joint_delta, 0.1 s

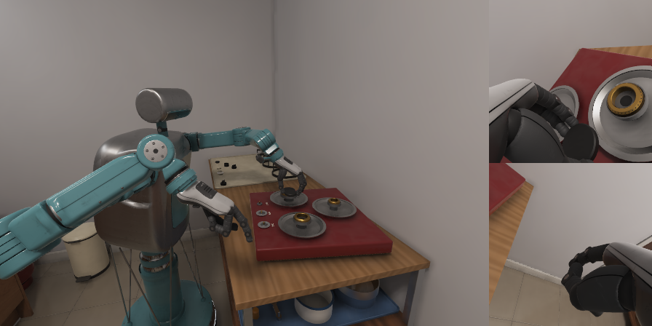R joints 124 102 -81 130 -97 85 -144, 403 -440 233, 0 0 -100, 99 -17 0, 0, tips 32 78 95, 29 110 121, 5 40 64. L joints 107 8 -85 82 60 -79 64, 606 -38 163, -1 0 -100, -98 19 2, 41, tips 15 -18 124, 21 -75 125, 4 -74 125. Torso joints 195. Base. Camera 500 -856 529, -8 95 -29, 100 7 -5

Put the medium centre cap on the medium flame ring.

R500501499500500499500500t500500500i500500500m500500500 L489414505368512570391486t501485497i500510498m500505499 B500500500
